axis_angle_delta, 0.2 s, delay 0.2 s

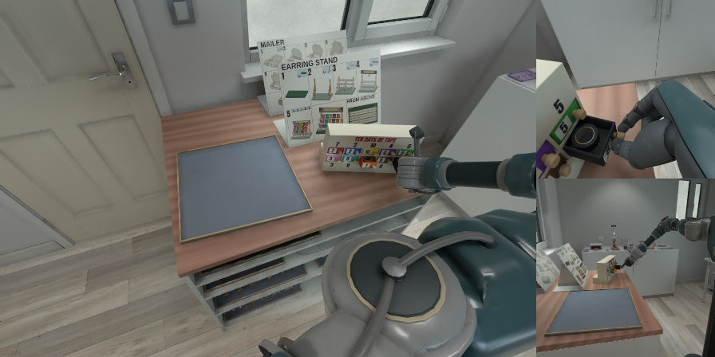R 83 -744 887, 39 -52 -76, -80 -60 0, 1, tips 16 35 125, 16 57 126, 6 45 63, -10 43 56, -22 42 51. Base. Head -50 48. Camera 100 -67 1425, 43 -51 -74, -77 -64 0

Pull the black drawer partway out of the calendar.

position: 0.0 0.0 0.0; gripper: 0.8; thumb: 0.0 -0.6 0.0; index: 0.0 0.6 0.0; middle: 0.0 -0.1 0.2; ring: 0.0 -0.1 0.1; little: 0.1 -0.1 0.1
base: 0.0 0.0 0.0
